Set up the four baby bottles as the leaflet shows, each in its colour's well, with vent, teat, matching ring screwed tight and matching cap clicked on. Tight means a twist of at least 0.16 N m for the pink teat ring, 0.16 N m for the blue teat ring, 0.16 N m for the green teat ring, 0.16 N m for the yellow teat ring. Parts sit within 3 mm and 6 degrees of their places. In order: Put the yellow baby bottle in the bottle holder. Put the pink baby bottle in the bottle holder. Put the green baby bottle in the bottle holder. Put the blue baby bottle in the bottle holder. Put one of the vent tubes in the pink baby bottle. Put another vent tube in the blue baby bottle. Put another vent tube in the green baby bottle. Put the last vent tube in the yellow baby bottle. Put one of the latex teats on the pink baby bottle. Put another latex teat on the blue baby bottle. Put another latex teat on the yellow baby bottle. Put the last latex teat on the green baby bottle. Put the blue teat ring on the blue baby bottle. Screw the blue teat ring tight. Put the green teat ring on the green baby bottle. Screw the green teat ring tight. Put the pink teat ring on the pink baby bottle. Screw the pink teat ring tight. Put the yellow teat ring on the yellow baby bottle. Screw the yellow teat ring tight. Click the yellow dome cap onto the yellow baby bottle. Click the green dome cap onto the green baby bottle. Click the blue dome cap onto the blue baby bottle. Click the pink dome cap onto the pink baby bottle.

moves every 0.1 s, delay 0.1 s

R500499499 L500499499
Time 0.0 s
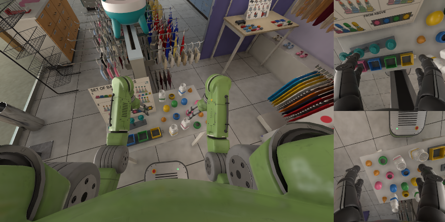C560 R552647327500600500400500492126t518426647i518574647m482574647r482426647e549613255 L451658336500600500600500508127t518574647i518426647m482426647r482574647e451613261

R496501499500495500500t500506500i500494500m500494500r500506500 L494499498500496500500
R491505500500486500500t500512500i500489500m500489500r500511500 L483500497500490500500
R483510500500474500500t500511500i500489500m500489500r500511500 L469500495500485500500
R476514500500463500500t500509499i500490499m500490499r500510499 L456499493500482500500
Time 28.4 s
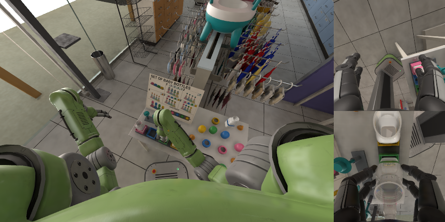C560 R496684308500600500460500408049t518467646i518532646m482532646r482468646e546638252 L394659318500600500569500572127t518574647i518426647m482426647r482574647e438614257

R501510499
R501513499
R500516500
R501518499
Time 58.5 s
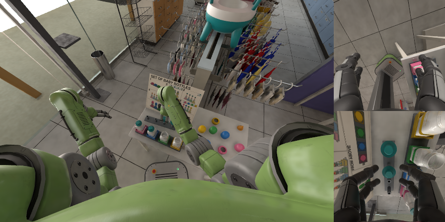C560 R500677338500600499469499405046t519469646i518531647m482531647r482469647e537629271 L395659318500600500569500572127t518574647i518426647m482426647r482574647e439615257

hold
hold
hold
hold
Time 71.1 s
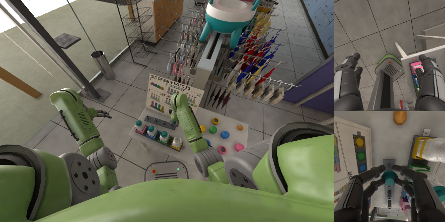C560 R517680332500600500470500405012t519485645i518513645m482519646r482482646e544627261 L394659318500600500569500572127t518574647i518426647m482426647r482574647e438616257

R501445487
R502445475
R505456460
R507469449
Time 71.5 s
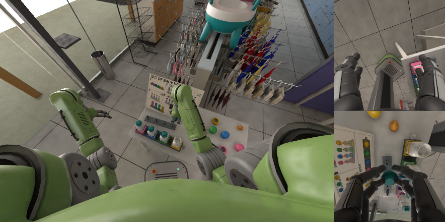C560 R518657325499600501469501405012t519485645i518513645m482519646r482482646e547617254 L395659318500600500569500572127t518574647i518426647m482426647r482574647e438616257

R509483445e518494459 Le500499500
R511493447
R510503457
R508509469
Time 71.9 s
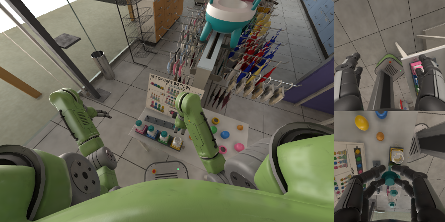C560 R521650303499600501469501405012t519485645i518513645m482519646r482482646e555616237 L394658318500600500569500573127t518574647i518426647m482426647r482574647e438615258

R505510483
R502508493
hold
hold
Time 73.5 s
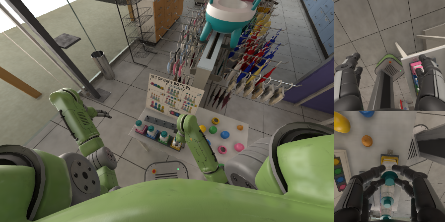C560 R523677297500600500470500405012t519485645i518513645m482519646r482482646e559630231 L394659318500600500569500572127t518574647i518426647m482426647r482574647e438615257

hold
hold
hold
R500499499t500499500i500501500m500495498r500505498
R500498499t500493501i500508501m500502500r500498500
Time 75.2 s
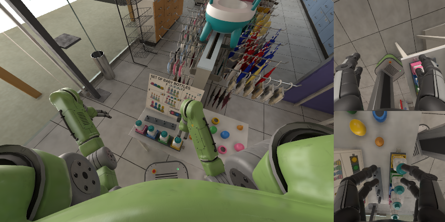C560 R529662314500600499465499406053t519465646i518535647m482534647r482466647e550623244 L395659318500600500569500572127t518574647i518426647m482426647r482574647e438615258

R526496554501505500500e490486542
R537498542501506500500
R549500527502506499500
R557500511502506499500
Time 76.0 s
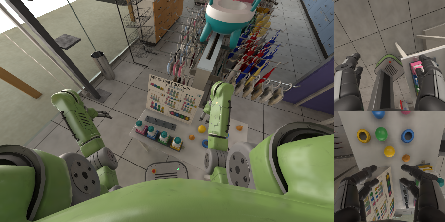C560 R570662331499600500449500414053t519465646i518535647m482535647r482466647e552619259 L394660318500600500569500573127t518574647i518426647m482426647r482574647e438617257

R561500489500506499500
R561500490500506499500
R561500491500506499500
R562501492500506499500
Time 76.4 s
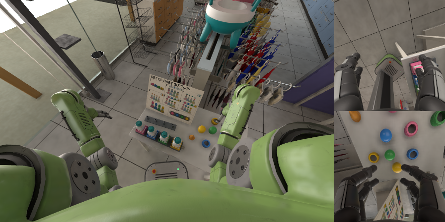C560 R596662327499600500442499419053t519465646i518535647m482535647r482466647e558618263 L394660318500600500569500572127t518574647i518426647m482426647r482574647e438617257

R562502494500505498500
R562504497500505498500
R561508499500506499500
R560515501500506499500
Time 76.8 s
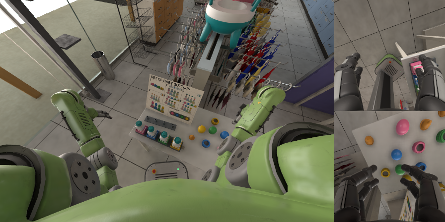C560 R626665326499600499434499425053t519465646i518535647m482535647r482466647e571616271 L394660318500600500569500572127t518574647i518426647m482426647r482574647e438617257

R557522502501506498500
R551531503501506498500
R543539503501505498500
R531545502501504498500
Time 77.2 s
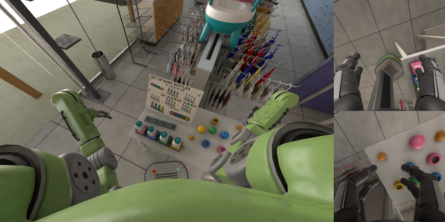C560 R644677327499600499429498429053t519465646i518535647m482535647r482465647e585617278 L394660318500600500569500572127t518574647i518426647m482426647r482574647e438617257

R521547501501504498500
R511541501
R504532501502502498500
R500521500
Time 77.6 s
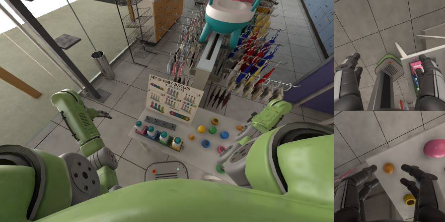C560 R651694327499600499427499432053t519465646i518535647m482535647r482465647e591619281 L394660318500600500569500572127t518574647i518426647m482426647r482574647e438617257

R498511500501501499500
R499504500
hold
hold
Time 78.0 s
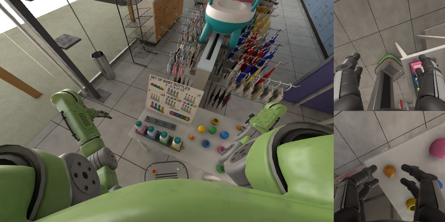C560 R651697328500600500426500433053t519465646i518535647m482535647r482465647e591620281 L394660318500600500569500572127t518574647i518426647m482426647r482574647e438617257

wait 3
R498499499
hold
R498498499
hold
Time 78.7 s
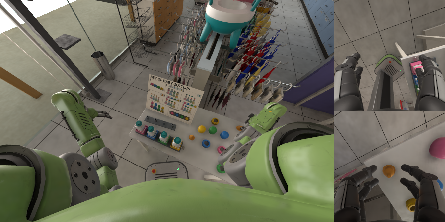C560 R650697328500600500426500433053t519465646i518535647m482535647r482465647e590621281 L394660318500600500569500572127t518574647i518426647m482426647r482574647e438617257

hold
R500507500t500503500i500497500m500497500r500503500e501508501
R500515500t500508500i500492500m500491500r500509500e502508502
R499520500t500512500i500488500m500488500r500512500
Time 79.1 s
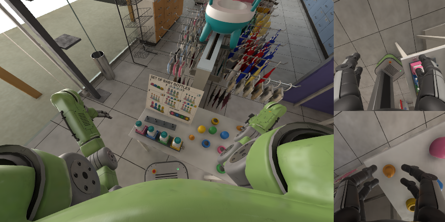C560 R650699328500600500426500433048t519469646i518532647m482532647r482468647e591621281 L394658318500600500569500572127t518574647i518426647m482426647r482574647e438616257

R500520500t500501500i500498500m500497500r500503500
R499519498t500505499i500492498m500492498r500508498
R499514499t500504500i500496500m500496500r500504500
R499507499t500503499i500496499m500496499r500504499
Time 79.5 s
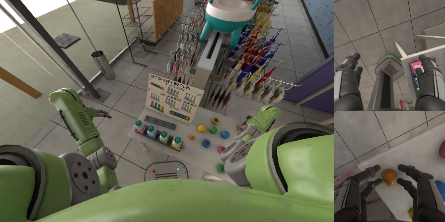C560 R650706328500600500426500433034t519475646i518525646m482524646r482476646e592621282 L394658318500600500569500572127t518574647i518426647m482426647r482574647e437616257

Rt500504499i500494499m500493498r500507498
Rt500506498i500490497m500487496r500513496
hold
hold
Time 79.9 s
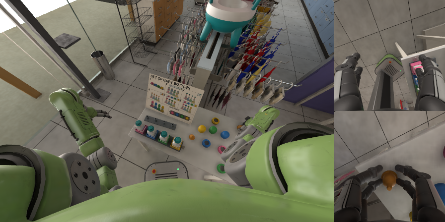C560 R650707328500600500426500433019t519481645i518516644m482522646r482477646e592621282 L394658318500600500569500572127t518574647i518426647m482426647r482574647e438616257

Rm500489497
Rt500496502i500508503m500500501r500501501
hold
R499498499t500496502
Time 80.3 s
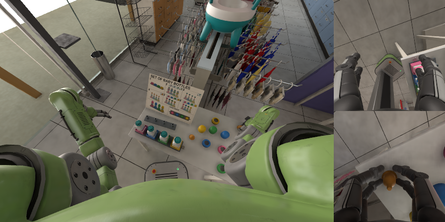C560 R650707328500600500426500433024t519480646i518520646m482523647r482477647e592621282 L394658318500600500569500572127t518574647i518426647m482426647r482574647e438616257

R499490499i500503501
R498478499m500498500
R495464499r500503499
R490453500m500497500
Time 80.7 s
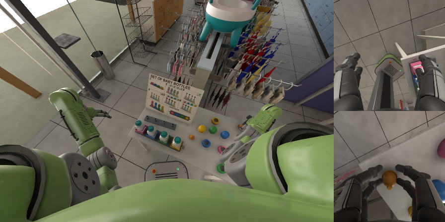C560 R649699328500600500426500433027t519478647i518521646m482523647r482477647e589622280 L394658318500600500569500572127t518574647i518426647m482426647r482574647e437616257

R480448501
R470448502m500496499r500503499
R460454502r500504499
R452461503
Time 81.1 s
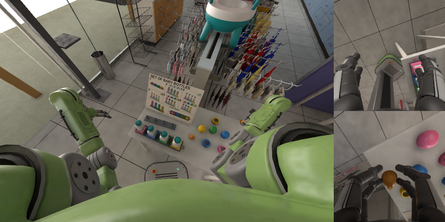C560 R638677329501600501426502433027t519478647i518521646m482523647r482477647e580621276 L394658318500600500569500572127t518574647i518426647m482426647r482574647e438616257

R446471503m500495499
R442478503
R440485502r500505499
R439490502m500495498
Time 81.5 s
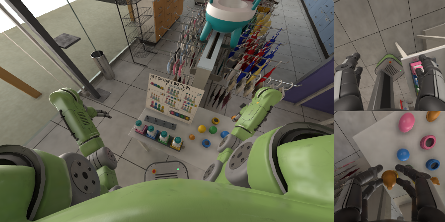C560 R614667330501600501426502433027t519478647i518521646m482523647r482477647e567621270 L394658318500600500569500572127t518574647i518426647m482426647r482574647e438616257

R438494502
R438497501
R437499501m500495498r500506499
R437500501m500494498
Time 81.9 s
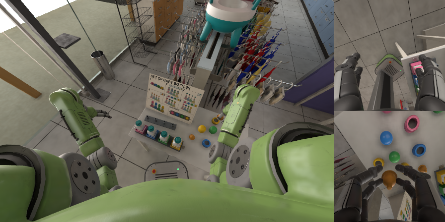C560 R587666331501600500426501433027t519478647i518521646m482522647r482477647e556623263 L394658318500600500569500572127t518574647i518426647m482426647r482574647e438616257

R437501500
R438501499m500494499r500506498
R438501498
R438500498r500507498
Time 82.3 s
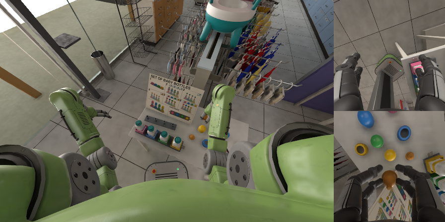C560 R557666331501600500426501433027t519478647i518521646m482522647r482478647e550625258 L394658318500600500569500572127t518574647i518426647m482426647r482574647e438616257

R438500498
R438501498e493502502
R437500498e492498505
R437500497m500493498r500507498e491498508
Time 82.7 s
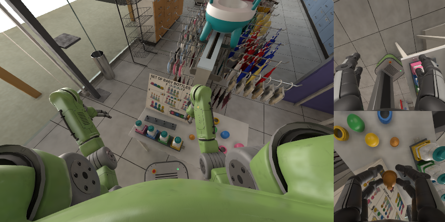C560 R534666331501600500426501433027t519478647i518521646m482522647r482478647e547626258 L394659318500600500569500572127t518574647i518426647m482426647r482574647e438616257

R438500496e489500511
R438500496e486501513
R438499495
R437500495
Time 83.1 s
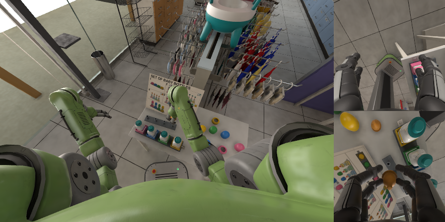C560 R508666329501600500426501433027t519478647i518521646m482522647r482478647e541625264 L394658318500600500569500573127t518574647i518426647m482426647r482574647e438616257

R438500495m500493498
R438499494
R438499493
R439500493m500492498
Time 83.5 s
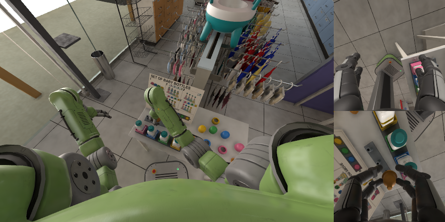C560 R481666327501600500426501433027t519478647i518521646m482522647r482478647e529625271 L395658318500600500569500572127t518574647i518426647m482426647r482574647e438616257

R442500493r500508497
R447501494
R457505494
R469507495
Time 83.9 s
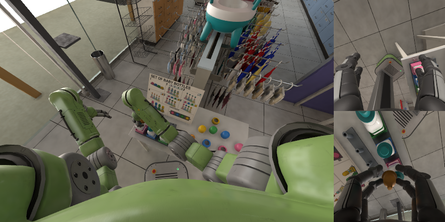C560 R459667325501600499426501433027t519478647i518521646m482522647r482478646e516623276 L395658318500600500569500572127t518574647i518426647m482426647r482574647e439616257

R484507497
R495506499r500507498
hold
R501500499
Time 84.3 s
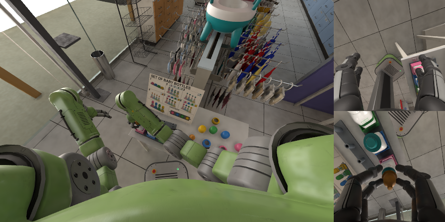C560 R454670324501600500426500433027t519478647i518521646m482522647r482478646e513623277 L395658318500600500569500572127t518574647i518426647m482426647r482574647e439616257

hold
Rr500507499
Rm500491498
hold
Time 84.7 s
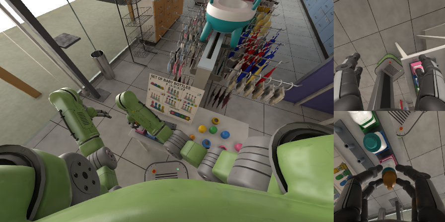C560 R454670324500600500426500433027t519478647i518521646m482522647r482478647e513623277 L395658318500600500569500572127t518574647i518426647m482426647r482574647e439616257

R502499499r500508498
R503499499m500492498
hold
Rr500509498
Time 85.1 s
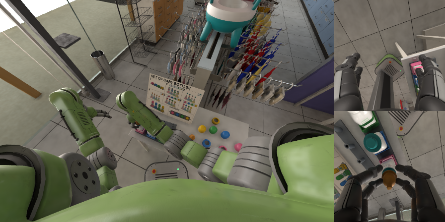C560 R455670324500600500426500433027t519478647i518521646m482521647r482478647e514623277 L395658318500600500569500572127t518574647i518426647m482426647r482574647e439616257

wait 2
R501503499r500509497
R501506500
R501509500
R501510500m500492497
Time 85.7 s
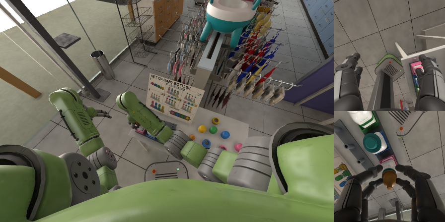C560 R455673324500600500426500433027t519478647i518521646m482522647r482478647e514624277 L395658318500600500569500572127t518574647i518426647m482426647r482574647e439616257

R501509499
R501507499
R501503499
hold
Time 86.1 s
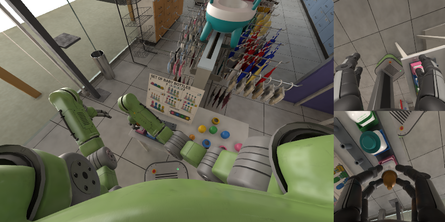C560 R454675324500600500426500433027t519478647i518521646m482522646r482478647e514625277 L395658318500600500569500572127t518574647i518426647m482426647r482574647e439616257

hold
Rt500494500i500506500m500499498r500502498
R501499499t500490500i500511500m500505499r500496498
Rt500491500m500507499r500494499
Ri500506500m500507500r500493500
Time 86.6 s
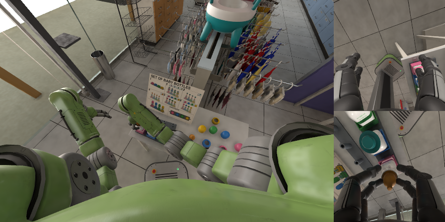C560 R455675324500600500426500433041t519471647i518528647m482524645r482477645e514625277 L395658318500600500569500572127t518574647i518426647m482426647r482574647e439616257

R501499499m500506501r500493501
Rm500504501r500495501
R501498499
R501490499
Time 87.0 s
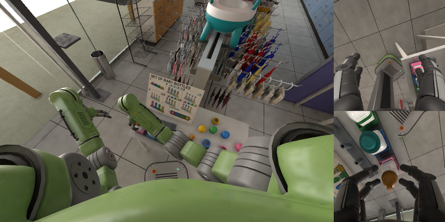C560 R455675324500600500426500433048t519468647i518532646m482531646r482469646e514625277 L395658318500600500569500572127t518574647i518426647m482426647r482574647e439616257

R504481498
R515474497
R529473496
R542479503
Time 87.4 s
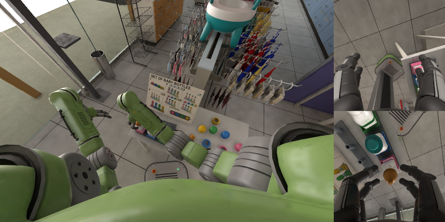C560 R459667323500600500426500433048t519468647i518532646m482531646r482469646e518624275 L395658318500600500569500572127t518574647i518426647m482426647r482574647e439615257

R549488512
R552495520
R550499525
R546503527
